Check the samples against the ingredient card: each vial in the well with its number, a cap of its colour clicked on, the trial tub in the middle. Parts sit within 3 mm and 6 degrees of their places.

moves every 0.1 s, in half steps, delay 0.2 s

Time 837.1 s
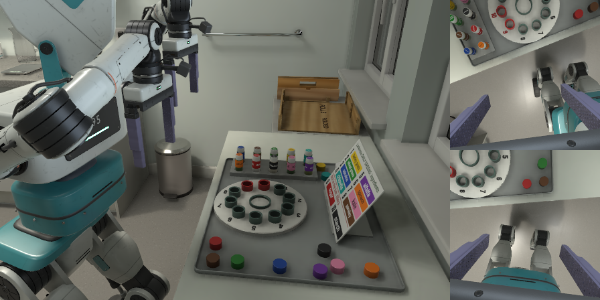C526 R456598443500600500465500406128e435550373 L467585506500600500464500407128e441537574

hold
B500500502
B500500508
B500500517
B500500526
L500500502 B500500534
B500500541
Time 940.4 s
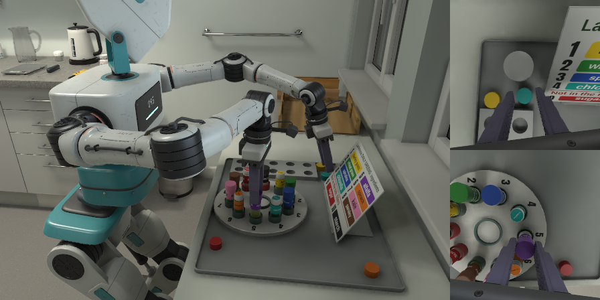C526 R517639455500600501469501405032e477571391 L584650516529596501504500400039e506575563

R500518500 L500538502
R500514500 L500528500
R500506500 L500516500
R500502500
L500502500
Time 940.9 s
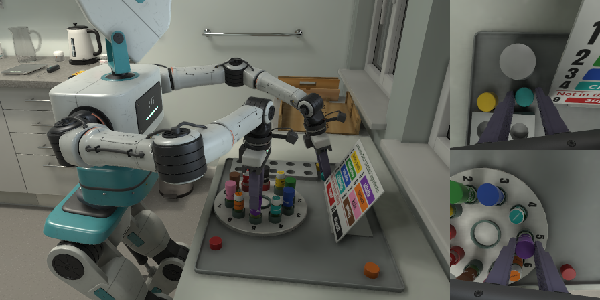C526 R517644455500600501469501405032e478573391 L583659516529596501504500400039e507579563

R500500500498500500510 L500500500500500500461
R500500500498500500508
R500500500500500500500
hold
R500498500 L500498500
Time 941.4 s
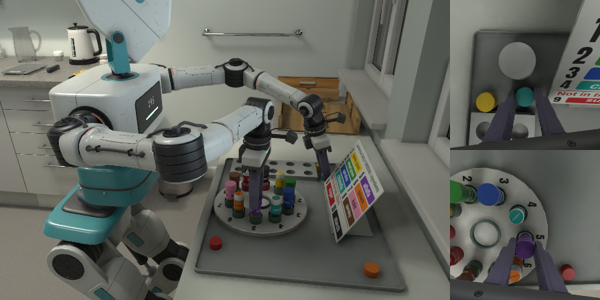C526 R517644455500600500469500405041e478573391 L583660516529596501504500400032e507580563

R500486500 L500486500
R504472496 L500468500e498476500
R520462486498498498500 L498442498
R539460470497496494506 L493420491
R563474454497494488500 L480412478
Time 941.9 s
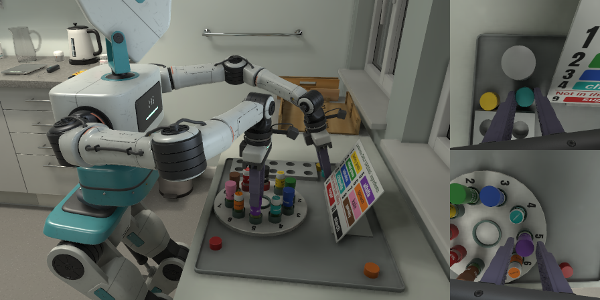C526 R518640455501600500469500405040e477572391 L583655516529596501504500400032e507578563

R583492440495494485500 L466416460
R589508435496494483500 L450434441
R591516437496494483500 L439454429
R589520435496494483500 L434474423
R589522437496492481500e504510500 L432488421
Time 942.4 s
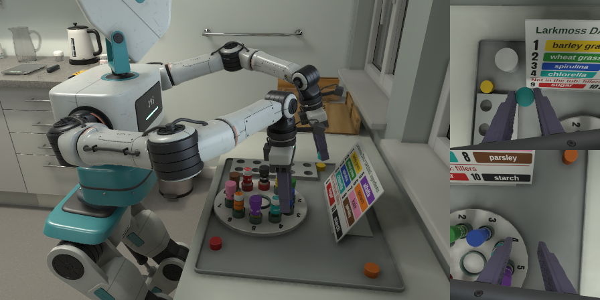C526 R538636440512599497474501403046e476571389 L574634506529596501504500400032e505566562

R589522435496492481500 L432496421
R589522437496494481500 L430500420
R589526437496494481500 L430504420
R589526439496492481500 L430504418
R582526442496494483500 L430504418e490488441
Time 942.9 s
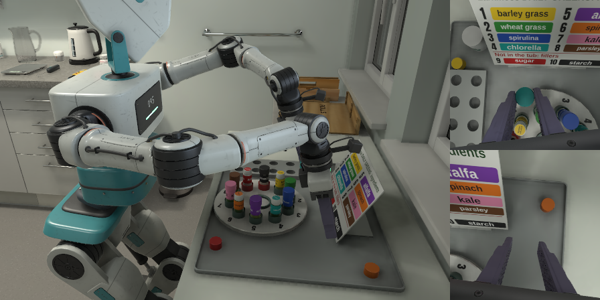C526 R563642423527596495481501402046e477575390 L555631484529596501504500400032e504560552

R574524449495494485500 L432506421
R556522464497496488500 L435508425
R536520478499498490500 L442508434
R519510490 L457510451
R506504499 L473512469
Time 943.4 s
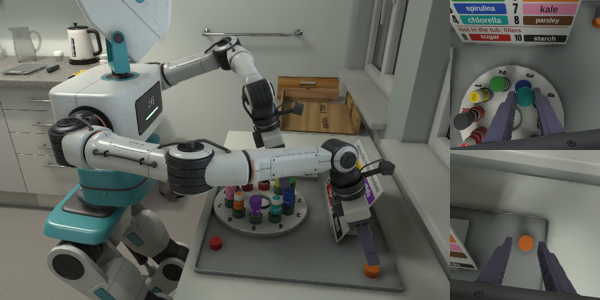C526 R581649409539592494486500401046e481582396 L537633462529596501504500400032e501558536

L487508485
hold
hold
hold
hold
L502510500
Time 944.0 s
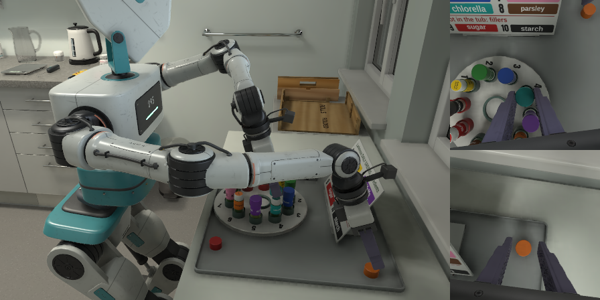C526 R583650408540591494486500401046e482584396 L531635456529596501504500400032e500559529

L504520498
L502524498
L500522498
L500520500
L500522500
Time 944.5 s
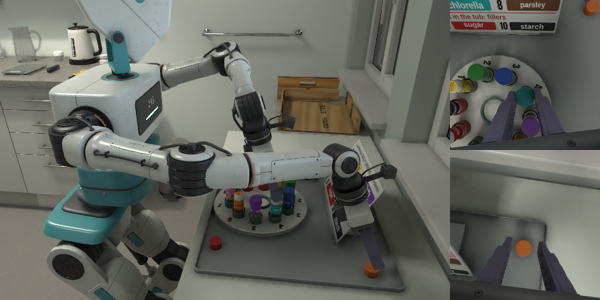C526 R583650408540591494486500401046e482584396 L532639456529596501504500400032e500561528

L500522500
L500520500
L498526500
L500530500
L498530500
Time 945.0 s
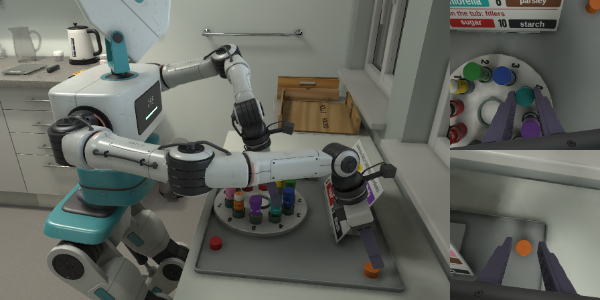C526 R582649408541591494486500401046e482584396 L532642456530595501504500400032e501563528

L498526500
L498510500
L498496500
L498482500
L498470500
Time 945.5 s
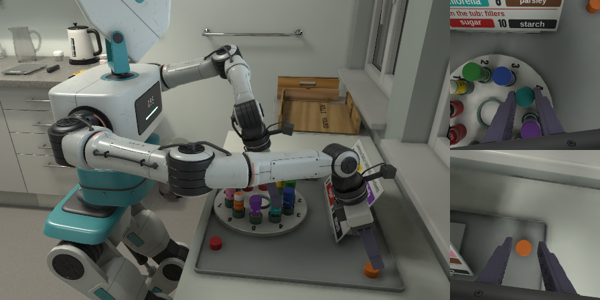C526 R583650408540591494486500401046e482584396 L532643456530595501504500400032e501563528

L500478500
R500500502 L500494500
hold
R500500500
R500502498
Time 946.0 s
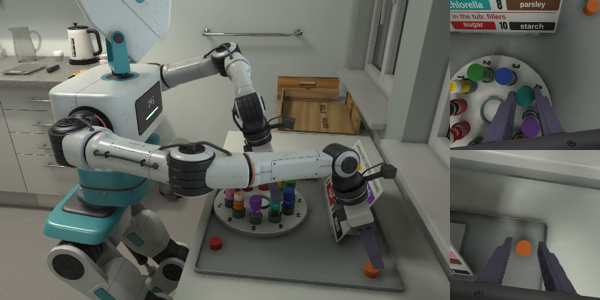C526 R583650409540591494486500401046e482584396 L532639456529596501504500400032e500561528

R500516500 L500506500
R498532502 L500512500
R498540502 L500516500
R500538500 L500516500
R500528498 L500512500
R500516500 L500508500
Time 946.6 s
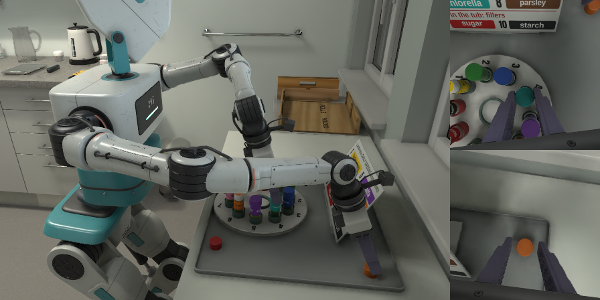C526 R582655409540591494486500401046e482586396 L532641456529596501504500400032e501562528

hold
R500502500
R500500500500500500460 L500500500500500500510
R500500500500500500460 L500500500500500500508
R500500498500500500460
hold
